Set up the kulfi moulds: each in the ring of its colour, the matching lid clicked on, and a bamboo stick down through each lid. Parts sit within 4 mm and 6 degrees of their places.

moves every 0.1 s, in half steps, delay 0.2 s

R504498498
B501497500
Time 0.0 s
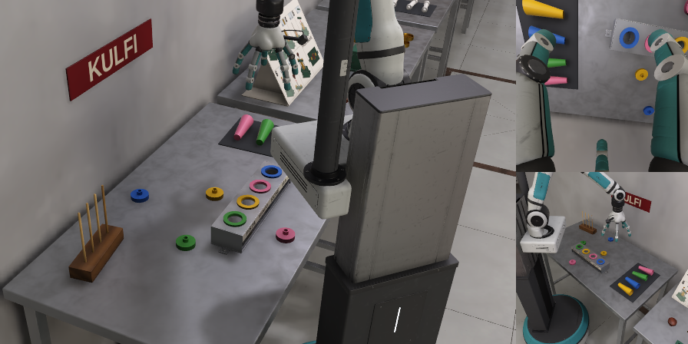C533 R511701677500600500407500463158t500410647i585472647m553573647r447573647l415472647e556581606

B504489502
B508478504
B512467505
B516458506
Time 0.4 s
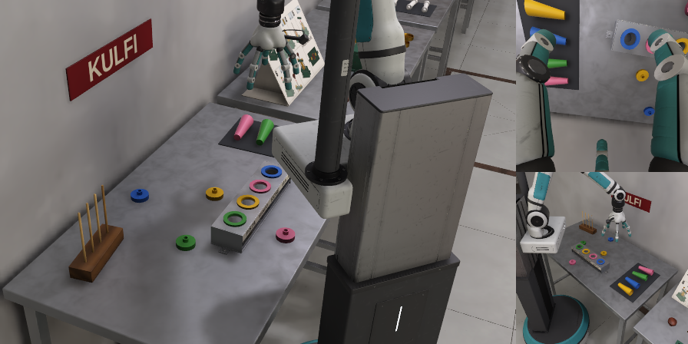C533 R513701679500600500407501462158t500410647i585472647m553573647r447573647l415472647e559581609

B519450507
B521444509
B522440509
B523438510
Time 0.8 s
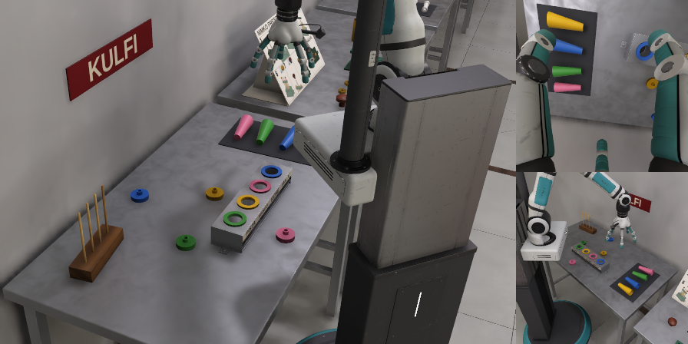C533 R526701691500600500408500461158t500410647i585472647m553573647r447573647l415472647e570581619

B524438509
B523439509
B521443509
B519449508
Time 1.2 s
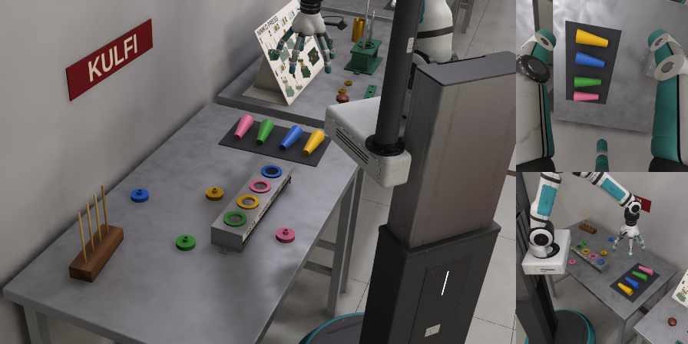C533 R543701709500600500409500458158t500410647i585472647m553573647r447573647l415472647e589581637

B516457507
B513466505
B509476504
B505486502
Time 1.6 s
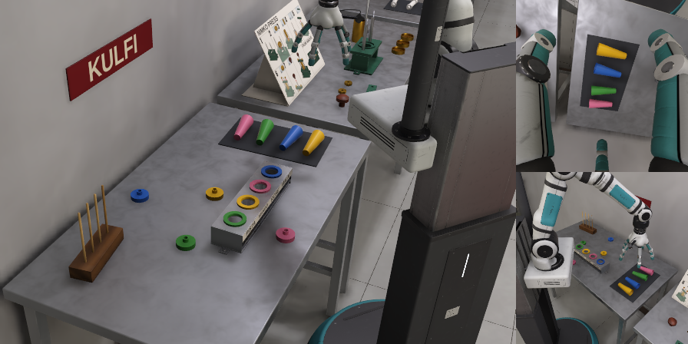C533 R557701723500600500410500456158t500410647i585472647m553573647r447573647l415472647e605581654

hold
hold
hold
hold
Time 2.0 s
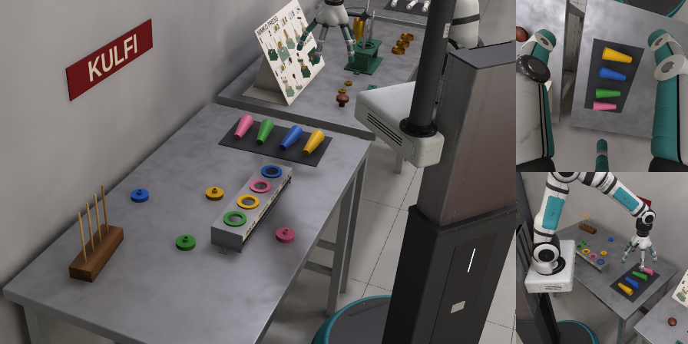C533 R560701727500600500410500456158t500410647i585472647m553573647r447573647l415472647e610581659

hold
hold
hold
hold
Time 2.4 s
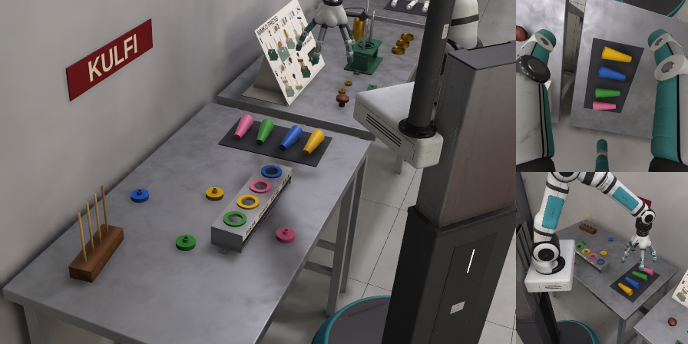C533 R559701727500600500410500456158t500410647i585472647m553573647r447573647l415472647e610581659

R504508498498496501500t500501500i499500500m499499500r501499500l501500500
R504520500495492502500t500505500i495502500m497496500r503496500l505502500
R506534504493490505500t500508500i492503500m495494500r505494500l508503500
R506542504492488506500t500510500i491503500m495492500r505492500l509503500
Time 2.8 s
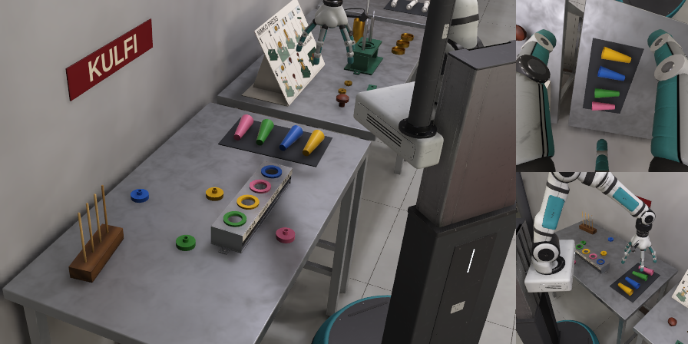C533 R559703726500600498412499453158t500412647i583473647m551571647r449571647l417473647e609582660

R506548504490484507500t500510500i491503500m494492500r506492500l509503500
R503548503490484507500t500507500i491503500m494492500r506492500l509503500
R506550504490484507500t500506500i490503500m494492500r506492500l510503500
R506550504491484509500t500505500i490503500m494491500r506491500l510503500
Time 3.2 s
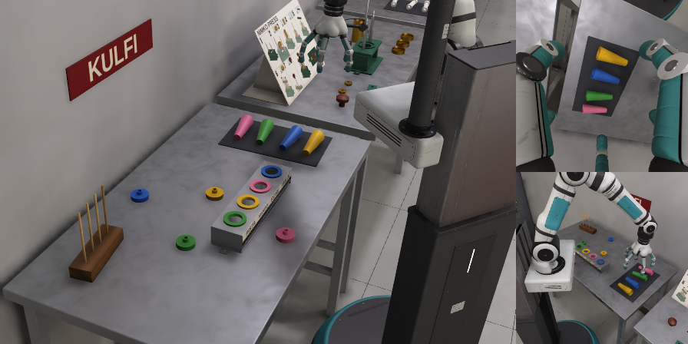C533 R560712727496600492416492446137t500424647i573476647m545562647r455562647l427476647e606584666

R505550502491484509500t500506500i490503500m494491500r506491500l510503500
R505550502491484509500t500507500i490503500m494491500r506491500l510503500
R503550503491484509500t500508500i490503500m493491500r506491500l510503500
R503550503491484510500t500508500i489504500m493491500r507491500l511504500
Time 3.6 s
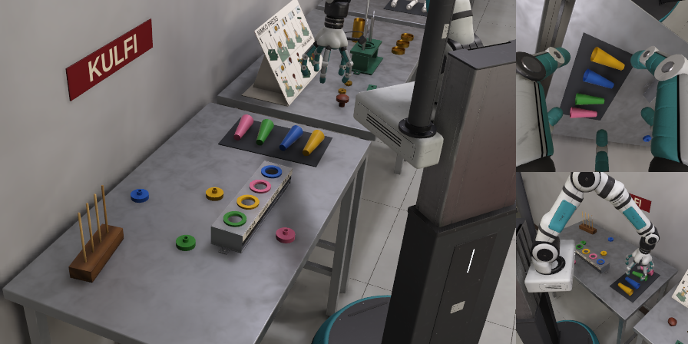C533 R560723728493598483424484437115t500431647i561480647m537551647r463551647l439480647e603589675

R505552502493484510500t500508500i489504500m493491500r507491500l511504500
R505552502493484510500t500508500i489504500m493491500r507491500l511504500
R503550503491484510500t500508500i489503500m493491500r507491500l511503500
R503550503491484510500t500509500i489503500m493491500r507490500l511503500
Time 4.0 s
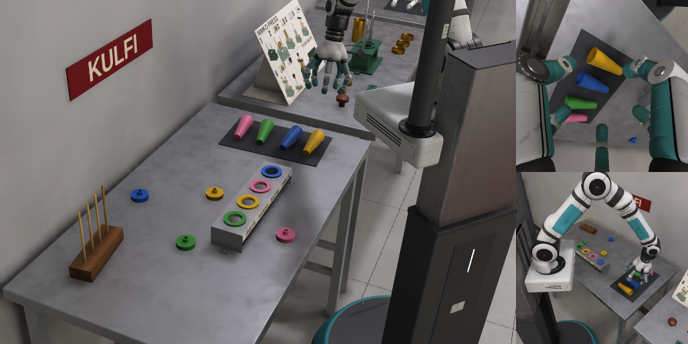C533 R560735728489596476434475430090t500441647i548485647m529541647r470541647l452485647e600596684

R503550501491484510500t500510500i489504500m493490500r507490500l511504500
R504552500491486510500t500511500i494502500m497495500r503495500l506502500
R504552500492486512500t500511499i494502499m497495499r503496499l506502499
R503550501492486512500t500511499
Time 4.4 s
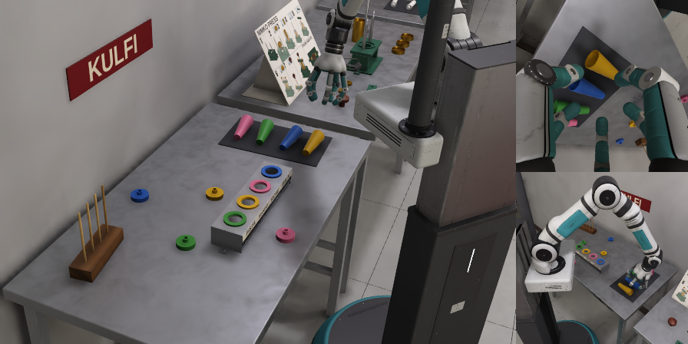C533 R560746729485593468445465424064t500453647i535489647m521530647r479529647l465489647e598605693

R502548499494486511500t500506500
R501544497494486511500t500505500i499500500r501499500l501500500
R503536497495488509500t500501499i497501499m498498499r502498499l503501499
R503526497496492506500t500505498i491503497m495493497r506492497l509503497
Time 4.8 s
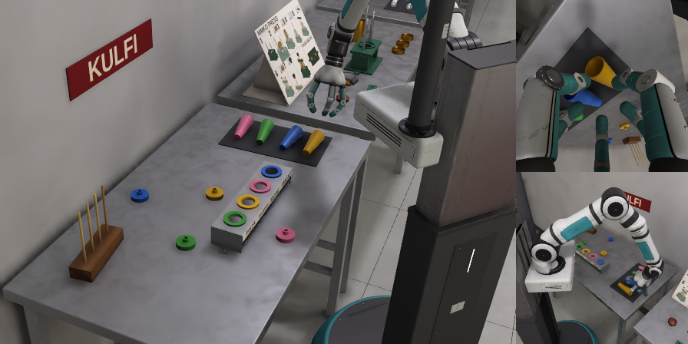C533 R560757729481590461456457421052t500465647i531490646m519526646r480527646l469490646e597615701

R501514497t500501500i499500500m500500501r500499500l501500500
Rt500504499i496501498m497496498r503496498l504501498
Rt500499502i505498502m503504502r497504502l495498502
Rt500499501
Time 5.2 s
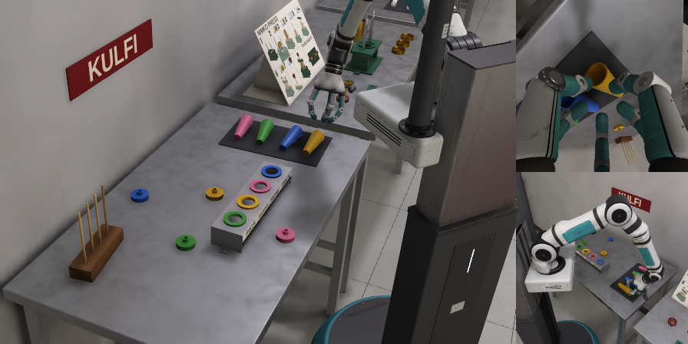C533 R560762728480588457462453420044t500468646i527491645m517523646r483523645l473491645e596621704

hold
hold
R504496498i501500500l499500500
hold
hold
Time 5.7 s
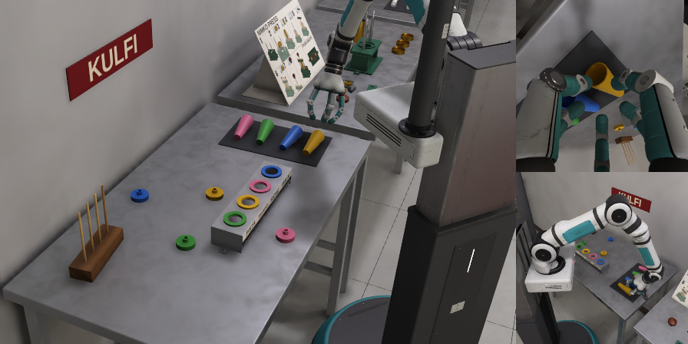C533 R560762728480588458462453420049t500467647i531490647m519526647r481526647l469490647e596620704

hold
R495524483
R487548466t500502500i498501500m499498500r501498500l502501500
R486552463t500505500i495502500m496495500r503496500l505502500
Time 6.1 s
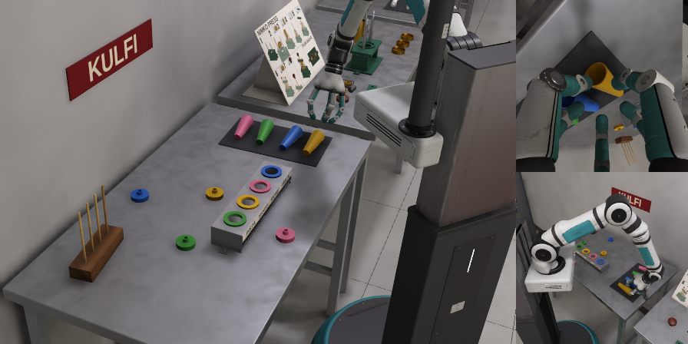C533 R560762728480588458462453420049t500467647i531490647m519527647r481526647l469490647e596620704

R490536472501500502500t500508500i492503500m495493500r505493500l508503500
R495518485t500510500i490503500m494491500r506491500l510503500
Rt500511500i489503500m493491500r507491500l511503500
Rt500511500i497501500m493490500r507490500l503501500
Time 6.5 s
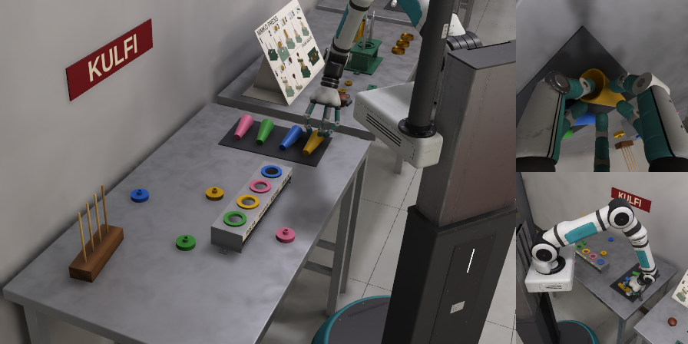C533 R557772721480588458462453420034t500476647i524492647m515520647r485520647l476492647e592626706

Rt500509500m496494499r504495499l503500498
Rt500503497i489503494m496494495r504495495l512503494
R501496497t500507493i478505488m492489489r508489489l521505488
R499472494t500514488i470508481m486482483r513482484l530508481
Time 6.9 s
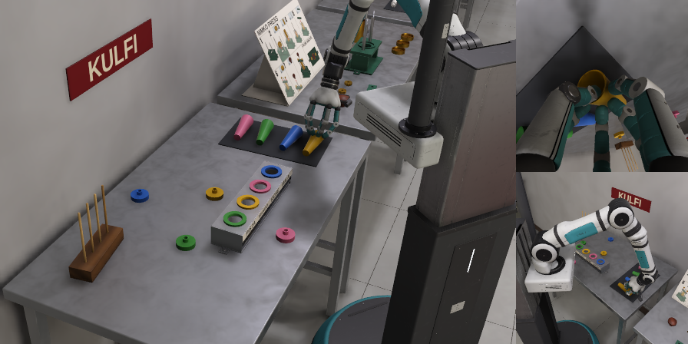C533 R557772721480588458462453420015t500485647i523494648m509512647r491512647l477494648e592626706

R496442486t500516488i470507480m487483484r512484485l531507480
R490416478502500499500i471505481m489488488r511488489
R485406467505500498500t500514491i475503484m490491491r509492492l525502484
R474416446509500496500r509492492l524503484
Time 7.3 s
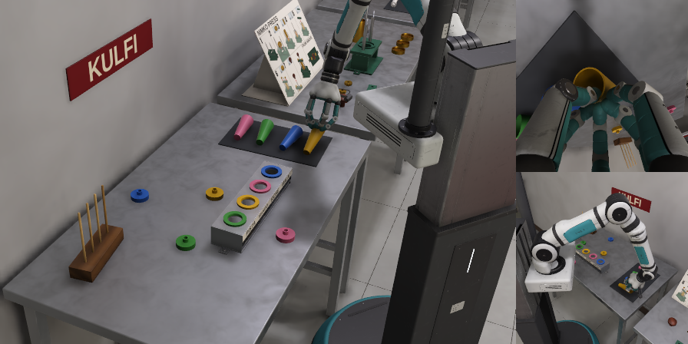C533 R556761719479588458462453420000t500487643i516499644m505502638r495502638l484499644e593617700

R464436424512500493500l524504484
R456452410514500492500
R454460405515498494500
R454466405515498494500
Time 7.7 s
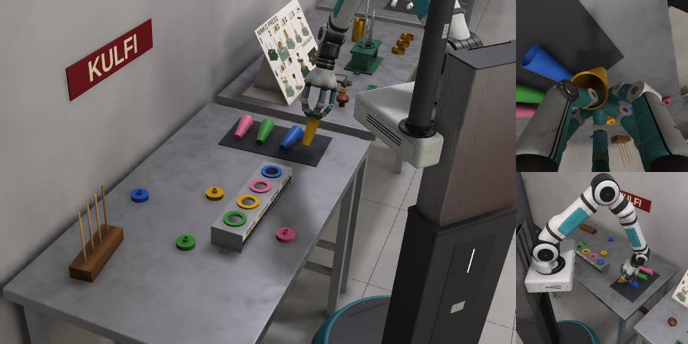C533 R548747704484593466460462417000t500488642i516499644m505502638r495502638l485498644e590601684

R454468405515500494500
R452472405515500494500
R451474404515500494500
R453476403515500494500
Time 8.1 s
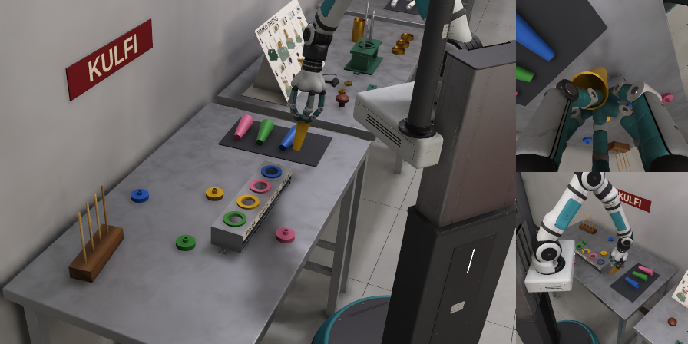C533 R539741687488596476459473413000t500488642i516499644m505502638r495502638l485498644e587594671

R453478403513500494500
R453482403512500493500
R450482402514500492500
R450484402515502494500
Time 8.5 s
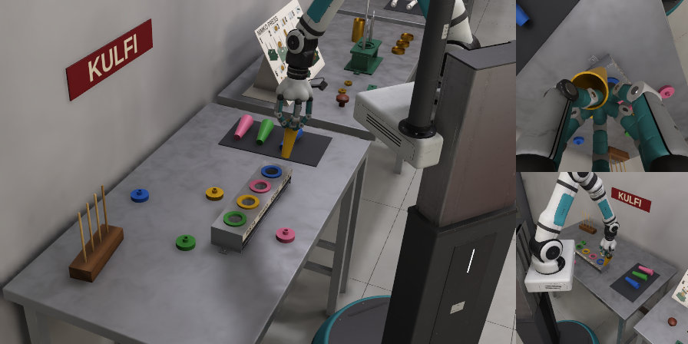C533 R528737666493599486458485410000t500488642i516499644m505502638r495502638l485498644e585590655

R450484402515502494500
R453486403515500494500
R451488404513500494500
R450490402513502494500
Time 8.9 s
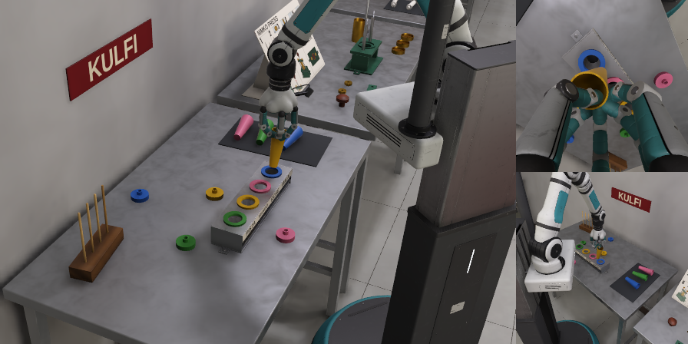C533 R516734643500600500458500409000t500488642i516499644m505502638r495502638l485498644e579590638

R450494402515502494500
R450496402515500494500
R451500404515500494500
R459510417513500494500
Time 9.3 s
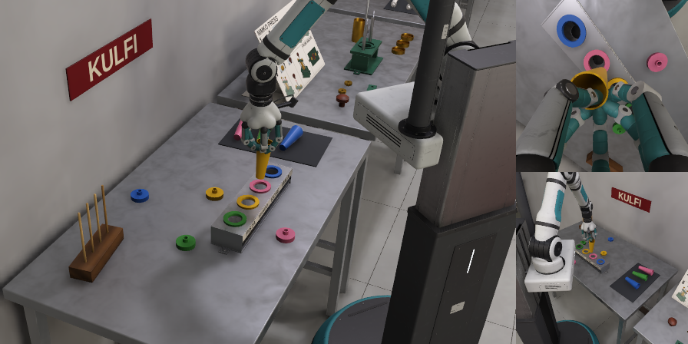C533 R507732625504599509457510410000t500488642i516499644m505502638r495502638l485498644e574594629

R468520438509500496500
R483516466
R495504489500500500500
R503498501
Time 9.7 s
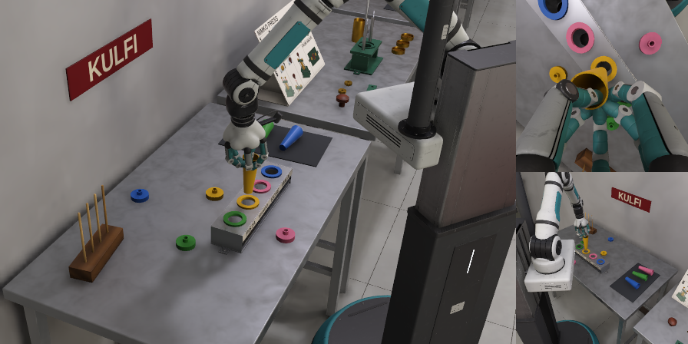C533 R498736608508598518458520412000t500488642i516499644m505502638r495502638l485498644e565604617

hold
hold
hold
hold
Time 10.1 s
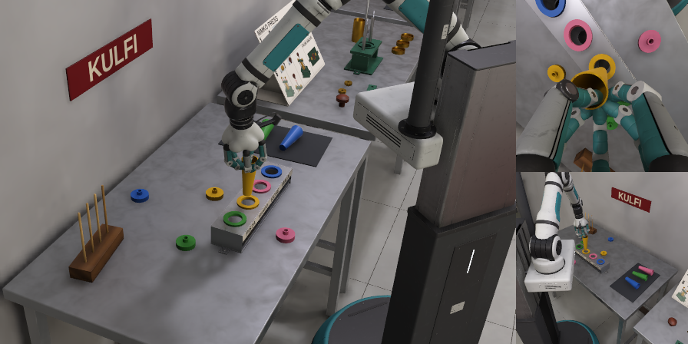C533 R498736608508598518458520411000t500488642i516499644m505502638r495502638l485498644e565604617

R501498502
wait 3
R503528501503500497500
R503558503506500493500
R503586501
R503592501t500509495i481503489m493493494r507494495l519503489
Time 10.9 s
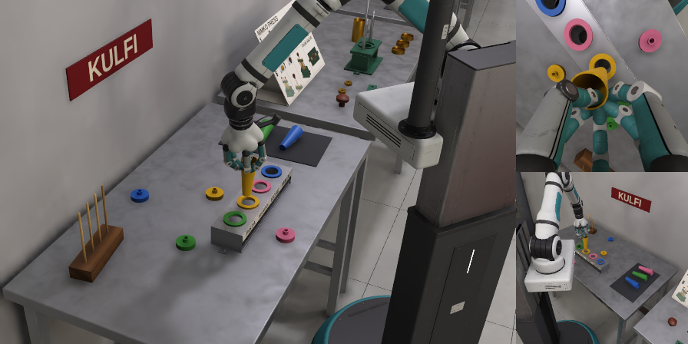C533 R498740608510598519458521412000t500488642i516499644m505502638r495502638l485498644e562609616

R503574501t500503498i493501497m497498498r502498498l507501497
R503546501t500499500i500500499m500501500r500500499l500500499
R503520501i500500499r500501500l500500499
Ri500500499m500501500r500501500l500500499
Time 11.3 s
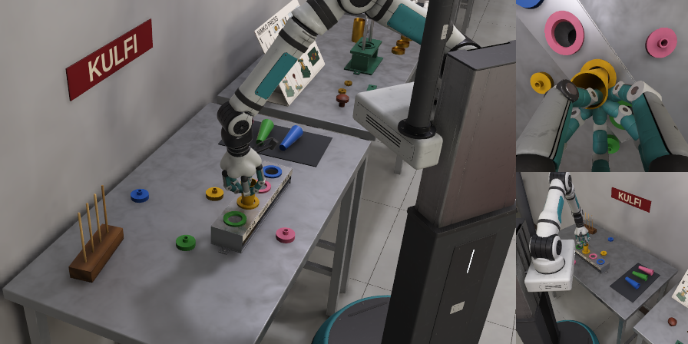C533 R498756609512597520459523412000t500488643i516499645m505502639r495502638l484498644e556617614

Rt500499500i499500499m500501500l501500499
Rt500497500i501499499m501502500r499502500l499499499
Rt500497500m501502500
Rt500496500i501498500m503506502r497506502l499498500
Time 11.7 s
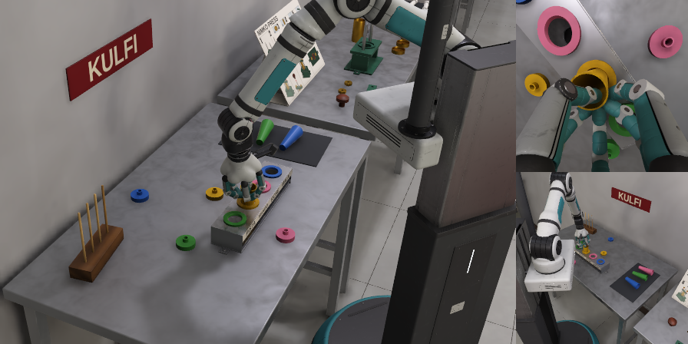C533 R498758609511597520459523412004t500485643i519498645m507504639r493503638l481497645e555619614

R503492501t500495502i502497501m505510505r496510505l498497501
R504466505498500501500t500491503i506495502m507514506r493514507l494496502
R508442518496500502500t500488503i509495502m509515505r491515506l491495502
R521442552492500506500t500489502i509496502m507512503r492512504l491496502
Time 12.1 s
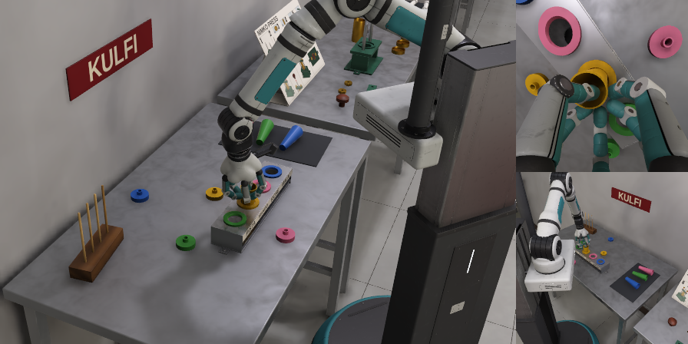C533 R498756609511597520459523412022t500479645i522495645m511514643r489513643l478494645e556617614

R532458582488502507500i506497501r495508502l494497501
R538474601485502506500
R540484605485500506500m501502500
R540492605486500508500
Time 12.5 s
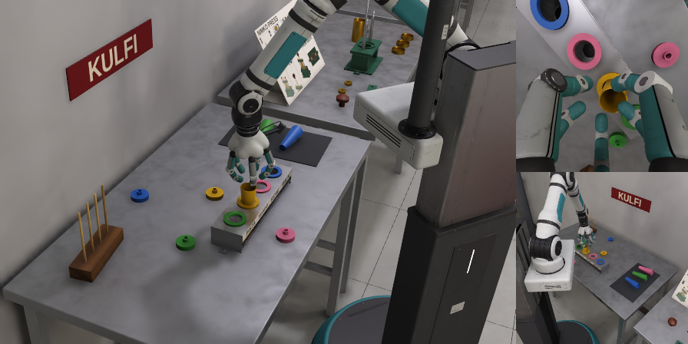C533 R503747621507599513457515411046t500468647i530491647m518525646r482524647l470490647e561607622

R539496603486502508500r500501500
R539500603488502507500
R540502605488502507500
R542502604486502508500
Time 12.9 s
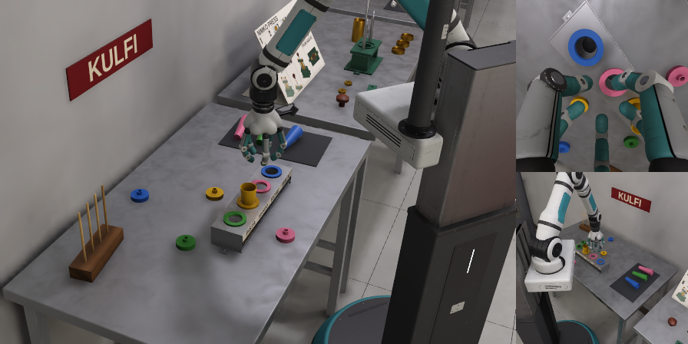C533 R510746643501600502456502410048t500468647i531490647m519526646r481526647l469490647e567599636

R542504604486500508500
R541506602487500506500
R539508603487500506500
R539510603486500508500
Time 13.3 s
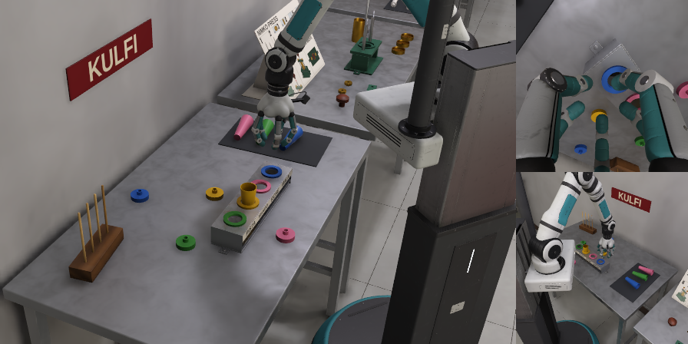C533 R519747665496600492455490411048t500468647i531490647m519526646r481526647l469490647e572597651

R541510602486500508500
R541512602488502507500
R540514600488502507500
R540514600486500508500
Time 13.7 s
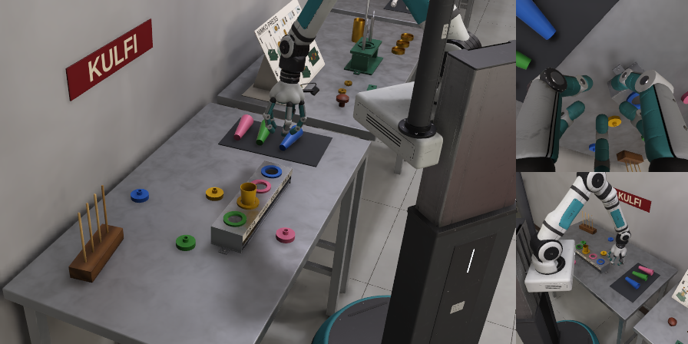C533 R527749690489597480455477413049t500468647i531490647m519526646r481526647l469490647e577602671

R541514602486500508500
R541518602486502508500
R538520601487502506500
R537524599487500506500
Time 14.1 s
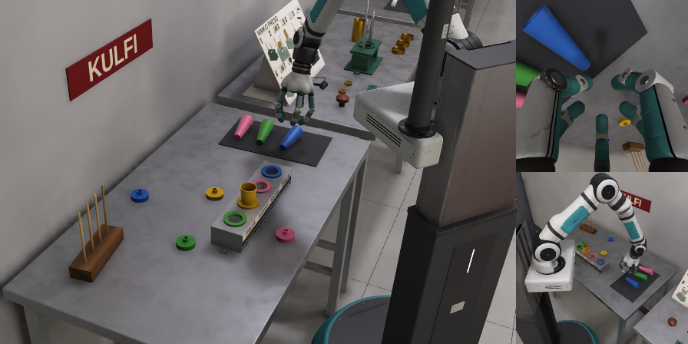C533 R534752709484594471456467416049t500468647i531490647m519526646r481526647l469490647e581607684

R537528593488500507500
R532534578488502507500
R522532556492502506500
R512520527
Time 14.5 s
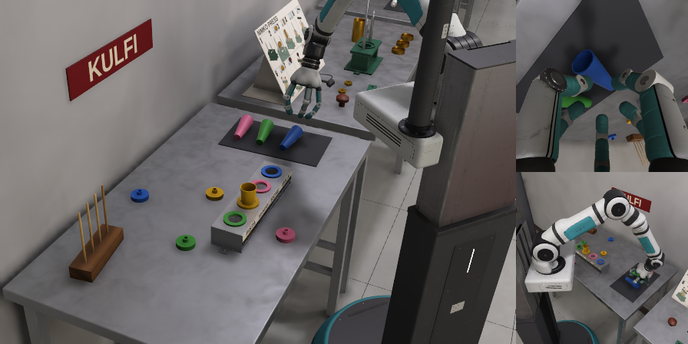C533 R541758730479590461458456421049t500468647i531490647m519526646r481526647l469490647e587620699

R505504507500500500500
R502498499
hold
R500504496
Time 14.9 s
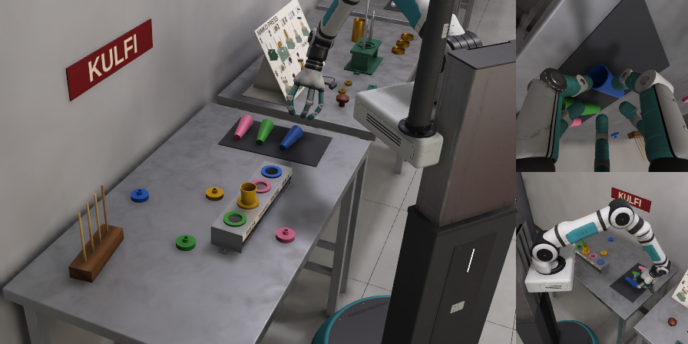C533 R543762735478588459458453422049t500468647i531490647m519526646r481526647l469490647e589627705

R490524478
R482542464t500502500i497501500m499499500r501498500l503501500
R482544464t500506500i494502500m497496500r503495500l506502500
R488532473t500509500i491503500m495493500r505493500l509503500
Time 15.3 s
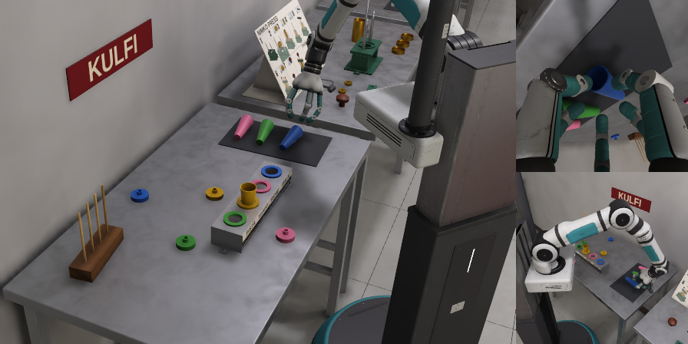C533 R542766732478588459458453422048t500468647i531490647m519526646r481526647l469490647e588629705

R495516485t500510500i490503500m494492500r507491500l510503500
Rt500510500i489504500m494491500r507491500l511504500
Rt500511500i499500499m493491500r507490499l500500499
Rt500505500i500499498m493491500r504495499l500499498
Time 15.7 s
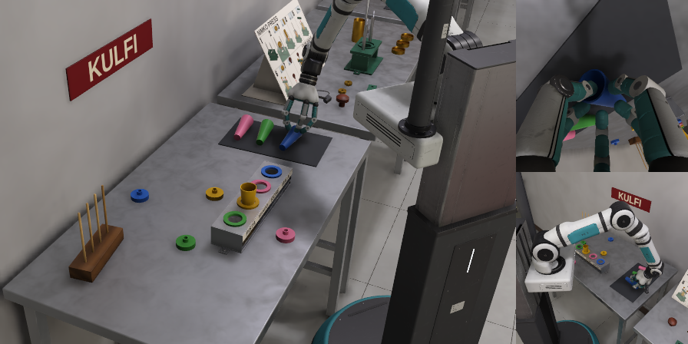C533 R539772728478588459458453422029t500478647i523493648m514519647r487518647l477493648e584632704

Rt500501500m497496500r504495500
R501494497t500502499i497500499m498497499r500499500l503500499
R499470494t500508496i489503496m495493495r505493495l511502496
R496440486t500509496i488503496m495493495l511503496
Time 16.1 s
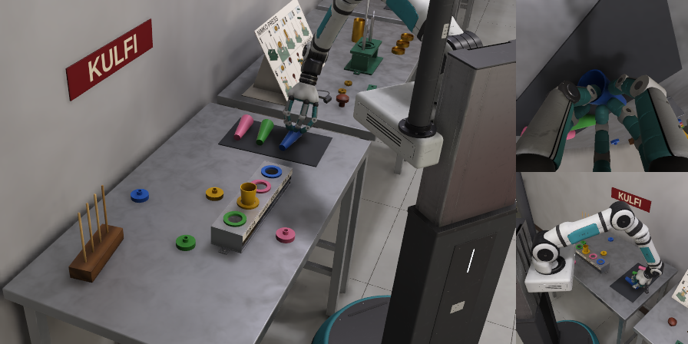C533 R539772728478588459458453422014t500483647i524493647m508512647r492511647l476493647e584632704

R491416474504500498500t500508496i488502495m495494495r505494495l511502495
R486408458507500497500t500506496i488501494m495495496r505496496l512502494
R479418433515500494500t500506496i488501494m495496496r505496496l512501494
R474436411519500489500t500507496i489501495m494496496r506496496l511501495
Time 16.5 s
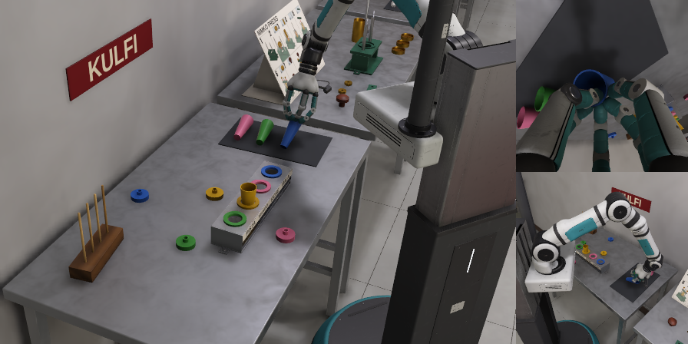C533 R537756723479590461457456421002t500489645i518497645m506505643r494505643l482497645e585618696

R471450399522498486500i489501495m494495496r506495496l512501495
R472456397522498486500t500508496i488501494m493494495r507494495l512501494
R471460395521500488500t500509495i487501493m493493494r508493494l513501493
R470462393521500488500t500510494i486501492m492493493l514501492
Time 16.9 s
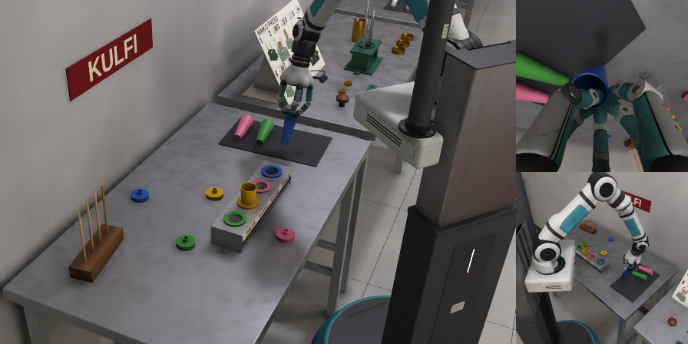C533 R531746705486596474455471416001t500489645i517498644m506504643r494504643l483497644e583605682

R470466393523500488500t500511494i485501492m491492492r509492493l515501492
R470468393523500488500t500512493i484502491m491491491r509491492l516502491
R470470393521500488500i483502491m490490491r510491491l517502491
R469474391521500488500m490491491
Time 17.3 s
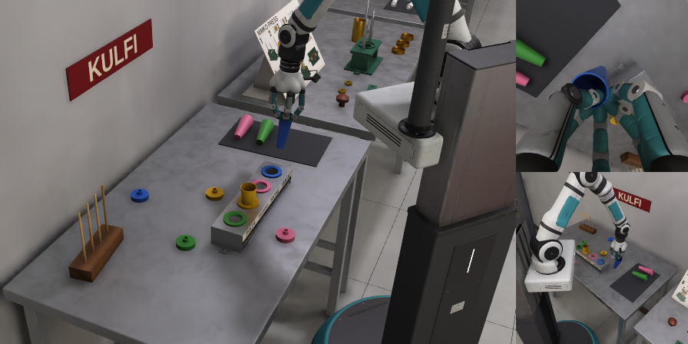C533 R525739683495600491453490412000t500490645i517498644m506504642r494503642l483498644e581594662

R469478391521502488500l516501491
R470484393521502488500t500514491i481502489m489489489r511489489l519502489
R477498408519502489500t500516489i479503487m488487487r512487487l521503487
R481512427516500491500t500512492i484501491m491491491r509491491l516501491
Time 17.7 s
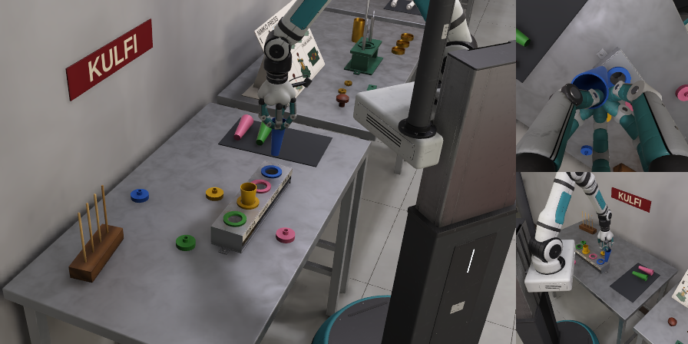C533 R517733658505599510453511412000t500490645i516498644m505503642r495503642l484498644e578591642

R490512458508500494500i484502491r509491492l516502491
hold
hold
hold
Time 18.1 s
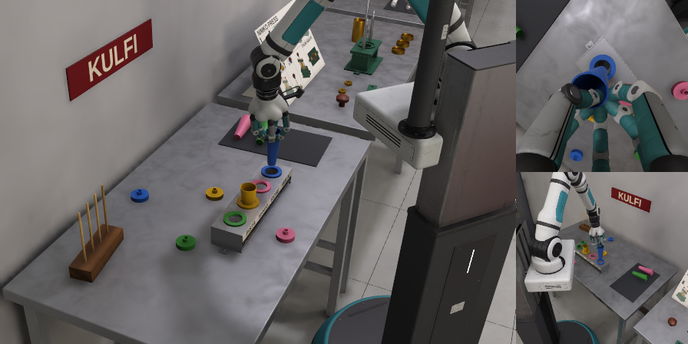C533 R515735647510598518454520414000t500490645i516498644m505503642r495503642l484498644e573594635

R503526501501500502500
R501558502503500501500
R500582500
R502590499t500509495i487501493m493493494r507493494l512501493
